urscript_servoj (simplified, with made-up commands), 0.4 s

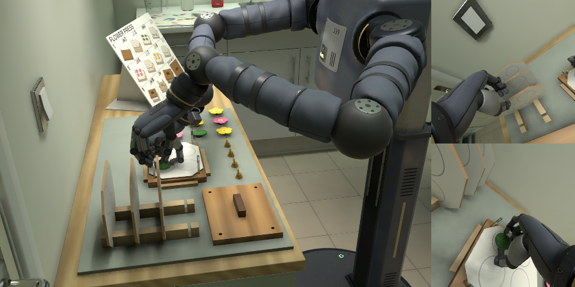R joints 83 10 -105 87 45 -72 94, 575 35 37, 0 0 -100, 100 -5 0, 20, tips 17 22 107, 17 70 108, 6 43 69, -10 41 61, -21 40 55. L joints 76 55 -69 105 57 -76 48, 591 253 182, 0 0 -100, -100 2 0, 15, tips 15 -32 125, 24 -61 125, 7 -62 126, -10 -40 66, -22 -39 60. Torso joints 705. Base. Camera 594 1087 635, -13 -88 -46, -99 17 -3
right: servoj([1.4538, 0.1727, -1.8346, 1.5267, 0.7877, -1.2638, 1.6440])
right: rq_move(202)
right: set_thumb([0.017, 0.022, 0.107])
right: set_index([0.017, 0.070, 0.108])
right: set_middle([0.006, 0.043, 0.069])
right: set_ring([-0.010, 0.041, 0.061])
right: set_little([-0.021, 0.040, 0.055])
left: servoj([1.3219, 0.9586, -1.2100, 1.8399, 0.9990, -1.3197, 0.8456])
left: rq_move(215)
left: set_thumb([0.015, -0.032, 0.125])
left: set_index([0.024, -0.061, 0.125])
left: set_middle([0.007, -0.062, 0.126])
left: set_ring([-0.010, -0.040, 0.066])
left: set_little([-0.022, -0.039, 0.060])
set_torso([0.705])
set_base([0.000, 0.000, 0.0000])

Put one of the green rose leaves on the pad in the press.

right: servoj([1.4390, 0.1665, -1.8380, 1.5121, 0.7762, -1.2663, 1.6591])
right: rq_move(211)
right: set_thumb([0.016, 0.023, 0.106])
right: set_index([0.017, 0.066, 0.107])
left: servoj([1.3220, 0.9582, -1.2099, 1.8389, 1.0001, -1.3202, 0.8448])
left: set_thumb([0.016, -0.032, 0.125])
left: set_middle([0.006, -0.062, 0.126])
left: set_ring([-0.010, -0.040, 0.065])
left: set_little([-0.021, -0.039, 0.060])
set_base([0.000, 0.000, -0.0001])
